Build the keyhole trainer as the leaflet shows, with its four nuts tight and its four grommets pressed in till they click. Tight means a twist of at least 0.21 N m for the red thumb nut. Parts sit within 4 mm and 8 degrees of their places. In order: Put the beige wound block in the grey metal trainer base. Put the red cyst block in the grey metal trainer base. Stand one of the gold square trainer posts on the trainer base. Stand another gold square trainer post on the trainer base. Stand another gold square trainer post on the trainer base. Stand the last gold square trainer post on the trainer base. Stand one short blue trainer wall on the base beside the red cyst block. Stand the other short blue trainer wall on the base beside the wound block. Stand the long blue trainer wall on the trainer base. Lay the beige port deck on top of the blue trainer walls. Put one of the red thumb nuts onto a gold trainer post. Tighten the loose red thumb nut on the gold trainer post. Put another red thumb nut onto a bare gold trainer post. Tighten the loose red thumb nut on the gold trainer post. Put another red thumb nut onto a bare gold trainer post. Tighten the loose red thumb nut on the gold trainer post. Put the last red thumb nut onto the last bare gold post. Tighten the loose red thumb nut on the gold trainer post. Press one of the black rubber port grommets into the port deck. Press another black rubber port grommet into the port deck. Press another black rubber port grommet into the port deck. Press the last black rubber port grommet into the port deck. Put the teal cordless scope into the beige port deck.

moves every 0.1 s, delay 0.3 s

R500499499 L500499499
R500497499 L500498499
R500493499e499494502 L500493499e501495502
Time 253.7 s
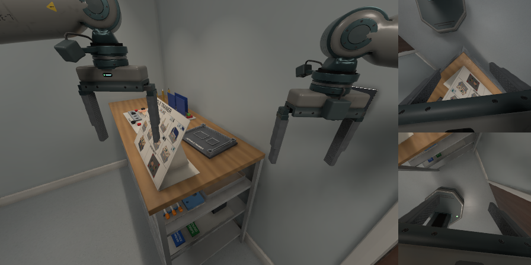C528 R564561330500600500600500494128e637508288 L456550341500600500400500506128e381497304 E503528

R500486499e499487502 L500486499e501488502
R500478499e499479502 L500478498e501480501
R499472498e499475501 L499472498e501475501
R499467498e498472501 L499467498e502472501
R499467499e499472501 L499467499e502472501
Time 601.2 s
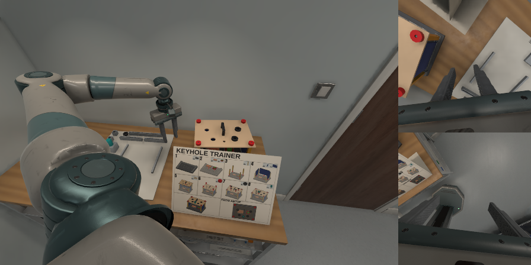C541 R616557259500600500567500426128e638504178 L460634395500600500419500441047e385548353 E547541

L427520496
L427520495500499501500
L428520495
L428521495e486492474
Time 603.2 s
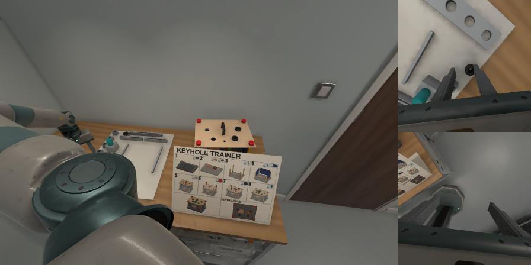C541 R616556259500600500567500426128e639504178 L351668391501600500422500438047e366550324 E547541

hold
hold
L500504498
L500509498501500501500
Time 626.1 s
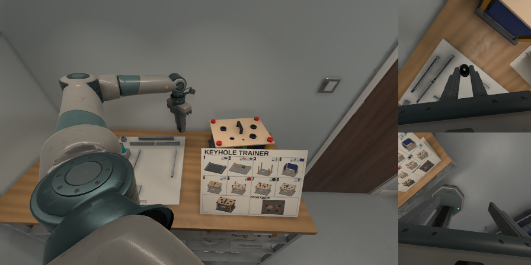C541 R616557259500600500567500426128e638504178 L477637417500600500574500433024e406556371 E547541

hold
hold
hold
L501498498
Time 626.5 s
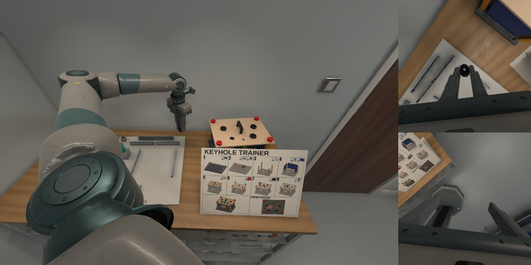C541 R616556259500600500567500426128e638504178 L477637417500600500574500433024e406554371 E547541

L507494497
L515489494
Re501501500 L529485491e519493511
L542484488500499500500e529491516
L553485485
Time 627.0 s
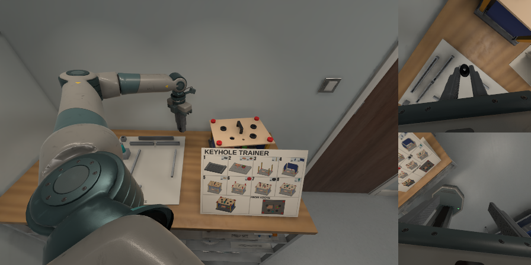C541 R616556259500600500567500426128e638504178 L478636417500600500574500433024e407554371 E547541

L559487483
L563489482500499500500
L565490482
L565491481
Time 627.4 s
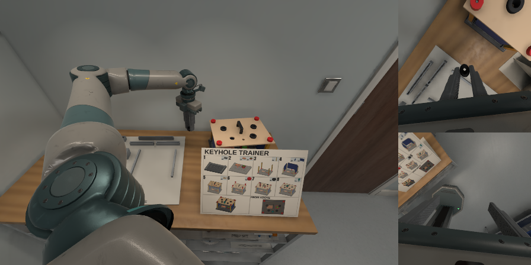C541 R616556259500600500567500426128e638504178 L493632413500600500575500433024e417551377 E547541

L566492481500499500500e556492517
L566494481e558493515
L566495481500498500500e562493513
L563497482e560495510
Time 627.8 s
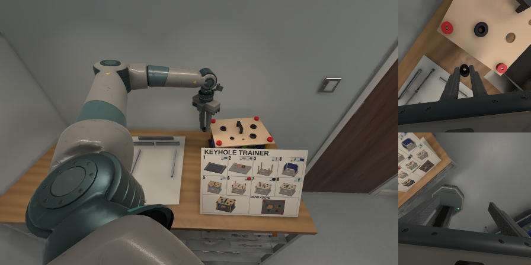C541 R616556259500600500567500426128e638504178 L514629408500600500575500434024e433549383 E547541

L558500483e556497507
L547504486
L535506489
L520505493
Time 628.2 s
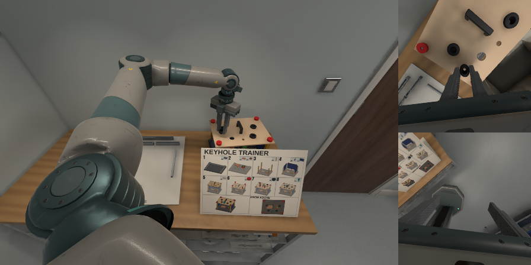C541 R616556259500600500567500426128e638504178 L534628402499600500576500435024e452547386 E547541

hold
L503500498
hold
hold
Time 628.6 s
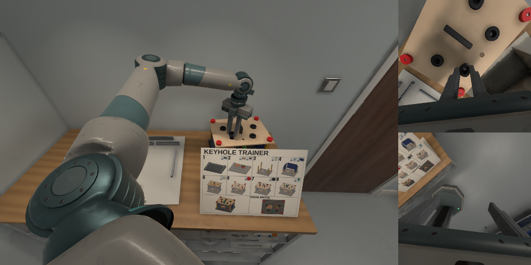C541 R616556259500600500567500426128e637504177 L543630400499600500576500436026e460548387 E547541

hold
L499501499
L499503498501500499500
L498506498
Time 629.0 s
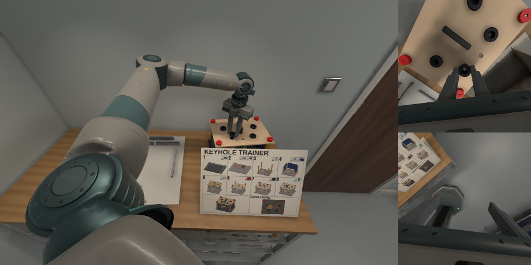C541 R616556259500600500567500426128e638504178 L543630400500600500576500436031e460548387 E547541

L498508499
L498509499500500500500
L499509499
L500510499
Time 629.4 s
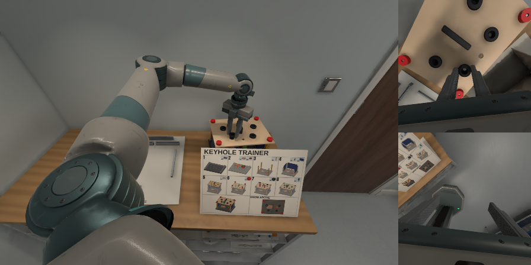C541 R616556259500600500567500426128e638504178 L543632400500600501576500436032e460549387 E547541

L500510499
L500511499
L499513499
L499515499
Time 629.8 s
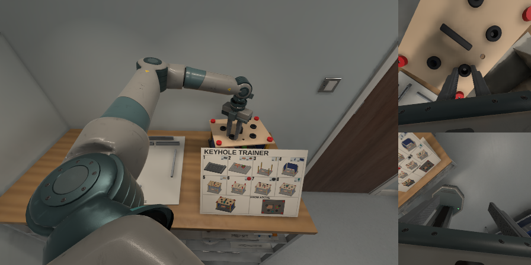C541 R616556259500600500567500426128e638504178 L543635400500600500576500436033e460550387 E547541

L499516499
hold
L499515499
hold
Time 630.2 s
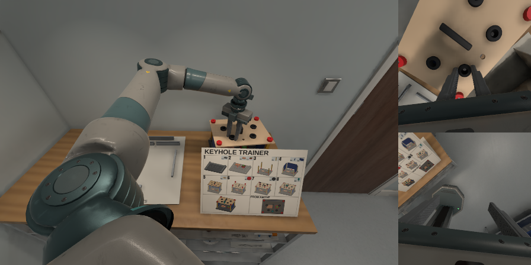C541 R616556259500600500567500426128e638504179 L544636401501600501577500436033e461551388 E547541

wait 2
L499509499
L499504499
L499500499
L499497499
L499496499
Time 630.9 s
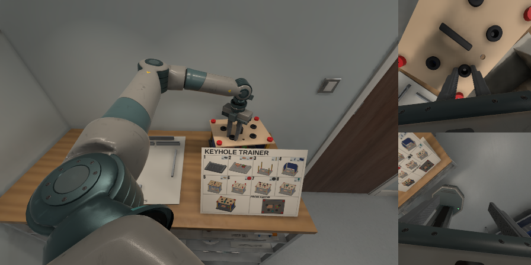C541 R616556259500600500567500426128e638504179 L544636401500600501577500436033e461551388 E547541

hold
L500496499
hold
hold
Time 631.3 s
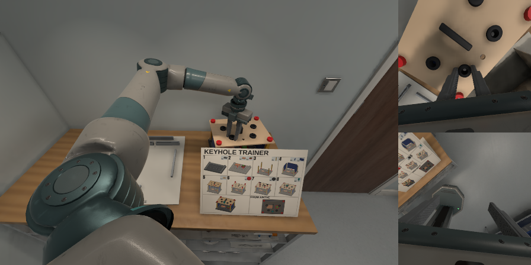C541 R616556259500600500567500426128e638504178 L543636399500600500577500436033e460550387 E547541

L500496499500500500511
hold
hold
hold
hold
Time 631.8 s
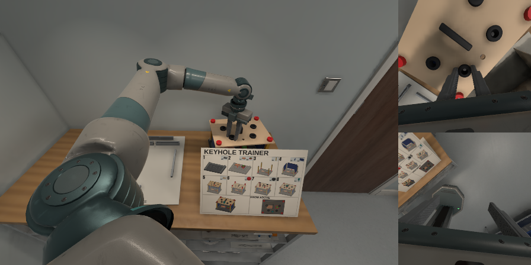C541 R616556259500600500567500426128e638504177 L543635400500600500577500436044e460550387 E547541

hold
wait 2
L497490499
L492482499
L478477499
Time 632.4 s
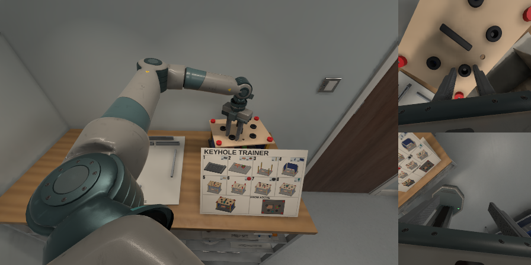C541 R616556259500600500567500426128e638504178 L543635400500600500577500436044e460550387 E547541

L462480500
L446487500e450495494
L435493501e442497491
L429499501
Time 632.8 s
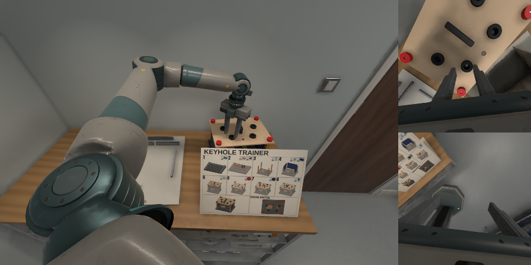C541 R616556259500600500567500426128e637504178 L537629400500600500577500436044e454548386 E547541

L427503501500500500503
L427505501
L428507501
L428508500
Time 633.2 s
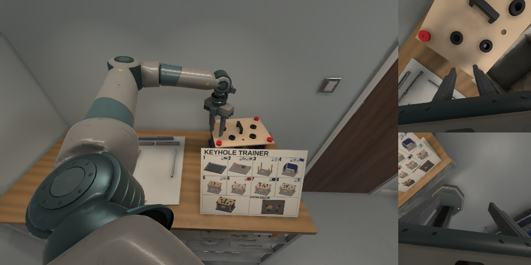C541 R616557259500600500567500426128e638504178 L517629401501600501576500436046e434549383 E547541

L428509500
L428510500
L428511500
L428512501
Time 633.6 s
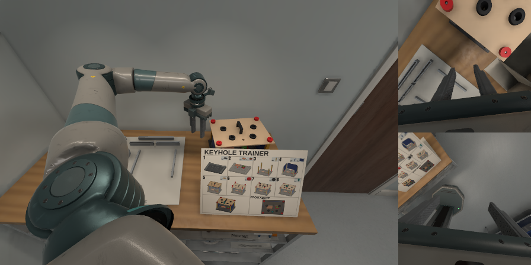C541 R616557259500600500567500426128e638504178 L494632401501600501576500436047e413552374 E547541

L428512501
L428512501e457511461
L428512500
L428513500
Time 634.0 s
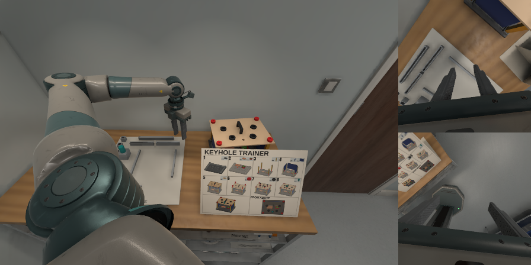C541 R616557259500600500567500426128e638505178 L471636402501600501576500435047e396555363 E547541

L428513500
L428514500
L428513500e473507464
L429513501e476507466
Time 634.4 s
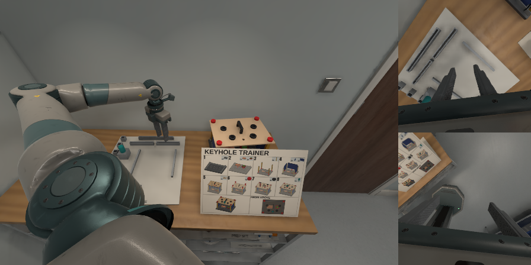C541 R616556259500600500567500426128e638504178 L448640403501600500576500436047e382558350 E547541

L429513501e478508466
L429514500
L429514500
L431514500
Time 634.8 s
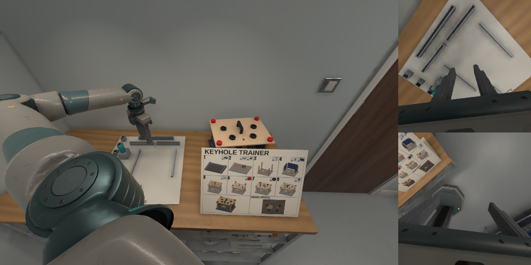C541 R616556259500600500567500426128e638504178 L425644404501600500576500436047e373560338 E547541

L435513500e489503479
L445511500e492503484
L457508500e495505489
L473504499
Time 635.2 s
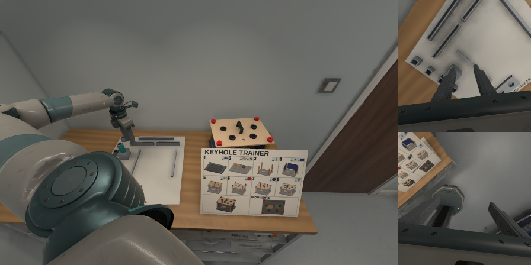C541 R616557259500600500567500426128e639505178 L403650405501600500576499435047e369561330 E547541

hold
hold
hold
hold
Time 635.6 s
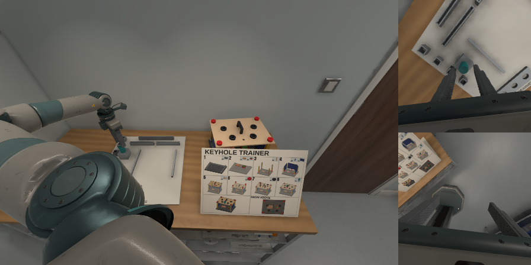C541 R616557259500600500567500426128e639505178 L393652405501600500576500436047e367562326 E547541

hold
L499502498
L499506498499500501500
L499513498
L500518498
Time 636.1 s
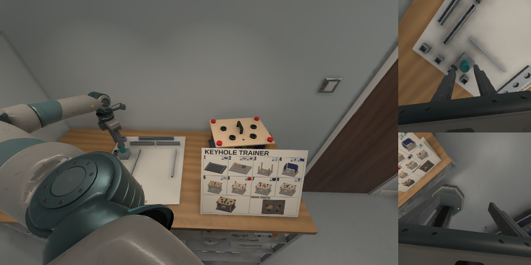C541 R616557259500600500567500426128e639505178 L392652405500600500576500436047e367562326 E547541

L500518498
L500516498
L500513499
L500512499
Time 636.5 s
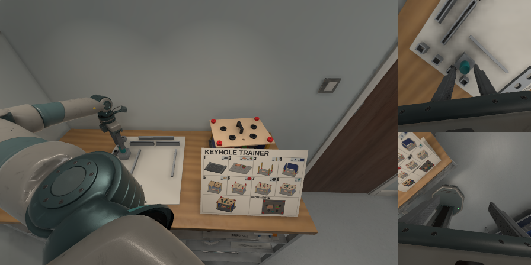C541 R616557259500600500567500426128e639505178 L392657405499600499576500436047e368562328 E547541

L500509499
Le501505501
L500502499
hold
